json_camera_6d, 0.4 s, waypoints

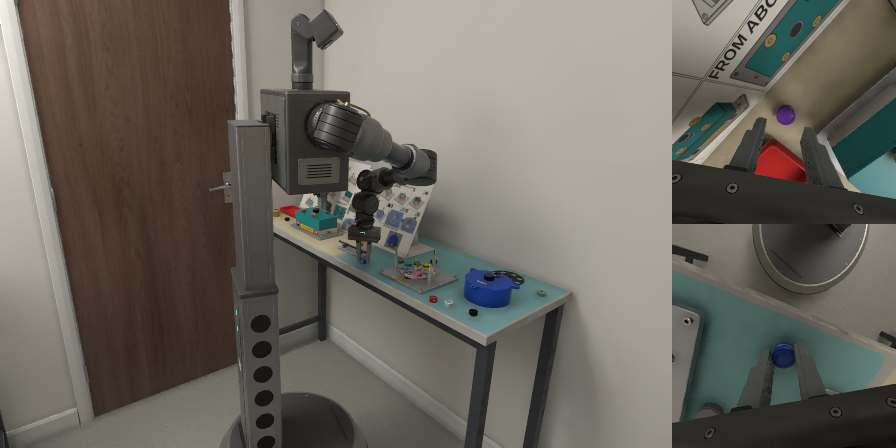R 101 126 1620, -1 95 30, -95 -10 29, 24. L -65 -75 2133, -1 95 30, -39 28 -88, 39. Base. Camera 639, 1 -95 -30
{"right": {"position": [0.101, 0.126, 1.620], "rotation": [-0.306, 0.280, -0.910, -0.952, -0.102, 0.289], "gripper": 0.024}, "left": {"position": [-0.065, -0.075, 2.133], "rotation": [0.919, 0.128, -0.374, -0.395, 0.276, -0.876], "gripper": 0.039}, "base": [0.000, 0.000, 0.000]}

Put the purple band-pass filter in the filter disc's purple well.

{"right": {"position": [0.135, 0.123, 1.549], "rotation": [-0.197, 0.291, -0.936, -0.980, -0.071, 0.184], "gripper": 0.014}, "left": {"position": [-0.065, -0.075, 2.132], "rotation": [0.919, 0.129, -0.373, -0.395, 0.276, -0.876], "gripper": 0.039}, "base": [0.000, 0.000, 0.000]}
